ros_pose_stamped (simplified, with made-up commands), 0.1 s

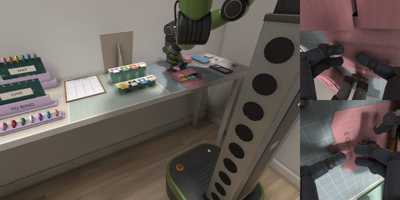R 494 -13 817, -41 7 -91, -89 16 42, 13, tips 0 -15 130, 12 15 131, -12 15 131. L 435 -24 810, 15 -46 -87, 37 85 -38, 19, tips 0 18 129, 12 -18 130, -12 -18 130. Base. Camera -304 576 1199, 74 -39 -55, -48 -88 -3
right_pose: {position: {x: 0.4940, y: -0.0126, z: 0.8171}, orientation: {x: 0.626, y: -0.750, z: -0.164, w: 0.138}}
right_gripper: {position: 0.0131}
right_thumb: {thumb_x: 0.0000, thumb_y: -0.0155, thumb_z: 0.1298}
right_index: {index_x: 0.0115, index_y: 0.0147, index_z: 0.1308}
right_middle: {middle_x: -0.0115, middle_y: 0.0148, middle_z: 0.1305}
left_pose: {position: {x: 0.4350, y: -0.0237, z: 0.8102}, orientation: {x: 0.169, y: 0.953, z: -0.221, w: 0.117}}
left_gripper: {position: 0.0191}
left_thumb: {thumb_x: 0.0000, thumb_y: 0.0183, thumb_z: 0.1291}
left_index: {index_x: 0.0115, index_y: -0.0179, index_z: 0.1303}
left_middle: {middle_x: -0.0115, middle_y: -0.0179, middle_z: 0.1303}
base: {forward: 0.0000, left: 0.0000, turn_left: 0.000}

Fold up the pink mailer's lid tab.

right_pose: {position: {x: 0.4953, y: -0.0123, z: 0.8166}, orientation: {x: 0.626, y: -0.750, z: -0.165, w: 0.139}}
right_gripper: {position: 0.0132}
right_thumb: {thumb_x: 0.0000, thumb_y: -0.0148, thumb_z: 0.1293}
right_index: {index_x: 0.0115, index_y: 0.0151, index_z: 0.1308}
right_middle: {middle_x: -0.0115, middle_y: 0.0147, middle_z: 0.1306}
left_pose: {position: {x: 0.4346, y: -0.0223, z: 0.8017}, orientation: {x: 0.169, y: 0.953, z: -0.224, w: 0.114}}
left_gripper: {position: 0.0382}
left_thumb: {thumb_x: 0.0000, thumb_y: 0.0370, thumb_z: 0.1361}
left_index: {index_x: 0.0115, index_y: -0.0180, index_z: 0.1302}
left_middle: {middle_x: -0.0115, middle_y: -0.0181, middle_z: 0.1302}
base: {forward: 0.0000, left: 0.0002, turn_left: 0.000}
